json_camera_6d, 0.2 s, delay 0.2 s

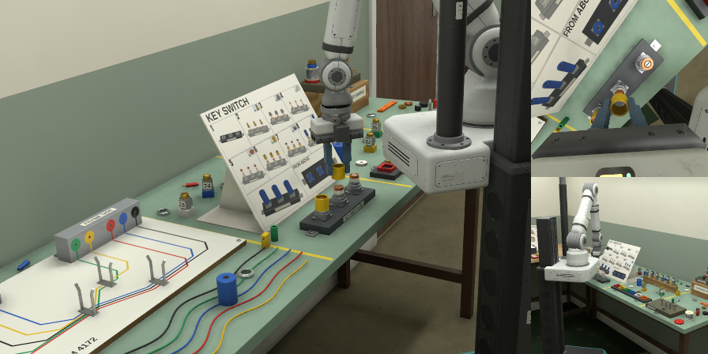R 167 -20 1653, 7 93 35, 97 -14 19, 30. Base. Camera 683, -6 -93 -35
{"arm": {"position": [0.167, -0.020, 1.653], "rotation": [-0.228, -0.328, 0.917, 0.971, -0.141, 0.191], "gripper": 0.030}, "base": [0.000, 0.000, 0.000]}

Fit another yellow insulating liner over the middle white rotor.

{"arm": {"position": [0.168, -0.002, 1.660], "rotation": [-0.228, -0.328, 0.917, 0.971, -0.141, 0.191], "gripper": 0.025}, "base": [0.000, 0.000, 0.000]}
